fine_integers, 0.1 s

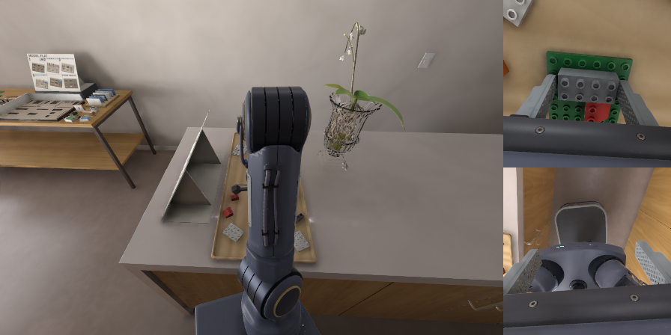R 368 -78 446, 0 0 -100, 0 -100 0, 110. L 125 478 29, 0 0 -100, 30 95 0, 70. Base. Head 76 44. Camera -9 81 677, 17 70 -70, 97 -24 0
36826,-7771,44578,31403,3,-33,11000,12492,47783,2942,4717,31040,-23,7039,0,0,0,13260,7689

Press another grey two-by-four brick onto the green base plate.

36882,-7732,44552,31413,2,-15,11000,12588,47784,4154,4708,31028,-17,7740,0,-9,6,13255,7688
